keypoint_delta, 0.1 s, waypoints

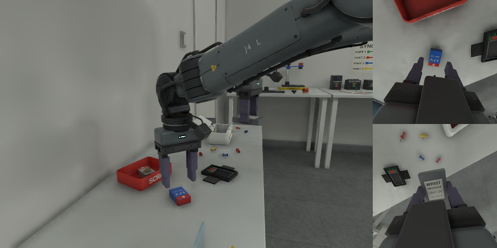R 201 176 779, 0 100 0, 60 0 80, 57. L -24 262 520, 0 100 0, 90 0 44, 56. Base. Camera 318, -1 25 97, 100 2 0

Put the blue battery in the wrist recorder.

R499500500507500506496500491 L500508500500500500500500500 B500500501
